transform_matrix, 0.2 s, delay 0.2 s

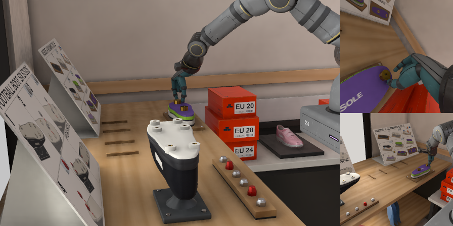R 488 -362 61, 0 0 -100, 35 -94 0, 15, tips 13 20 104, 13 58 105, 6 37 62. Base. Camera 783 1210 396, -16 -96 -23, -98 17 -3
matrix: 0.937 0.348 0.003 0.488 0.348 -0.937 0.002 -0.362 0.004 -0.001 -1.000 0.061; gripper: 0.015; thumb: 0.013 0.020 0.104; index: 0.013 0.058 0.105; middle: 0.006 0.037 0.062
base: 0.000 0.000 0.000

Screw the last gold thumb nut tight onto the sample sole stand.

matrix: 0.939 0.345 0.004 0.517 0.345 -0.939 0.000 -0.338 0.004 0.001 -1.000 0.061; thumb: 0.014 0.020 0.105; index: 0.013 0.059 0.106
